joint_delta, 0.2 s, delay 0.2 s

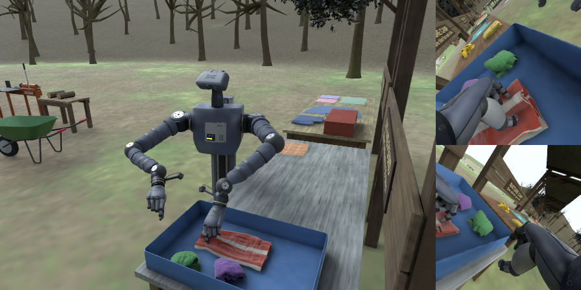R joints 64 40 -75 95 19 -41 60, 683 -121 918, 45 14 -88, 84 27 47, 26, tips 15 18 125, 15 75 125, 6 43 74, -10 41 66, -22 39 60. L joints 91 22 -119 76 62 -37 61, 670 91 830, 1 0 -100, -97 26 -1, 26, tips 14 -18 125, 15 -76 126, 7 -44 72, -10 -41 64, -21 -39 58. Torso joints 667. Base. Camera 1658 340 1616, -92 -20 -34, -20 98 -2

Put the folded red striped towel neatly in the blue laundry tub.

R499500500500499501501499t500499500i500500500m500500500r500500500l500500499 L524502495514522493493498t501499500i500501500m500500500r500500499l500500501 B500500500
